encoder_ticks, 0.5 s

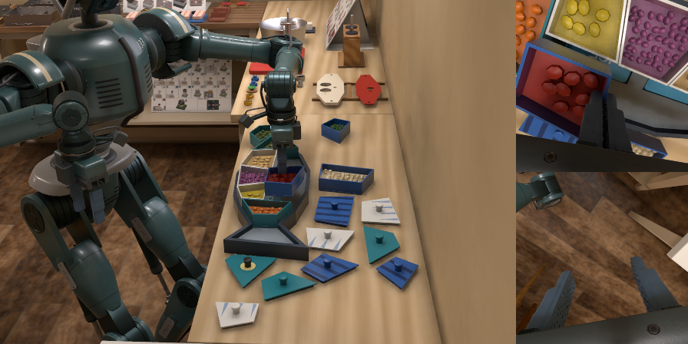R joints 82 83 -70 132 -83 99 -29, 314 -320 181, 0 0 -100, 98 -18 0, 61. L joints 78 40 -79 104 -98 95 -81, 448 156 102, 0 0 -100, -60 80 0, 2. Torso joints 363. Base. Camera 1282 -1077 847, -53 72 -45, 82 57 -4
2983,2988,1250,3552,1109,3179,1713,61,2931,2505,1145,3233,930,3124,1130,2,363,0,0,2048

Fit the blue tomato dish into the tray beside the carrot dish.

2983,2988,1250,3552,1109,3179,1712,61,2922,2508,1140,3233,917,3112,1128,0,363,0,0,2048
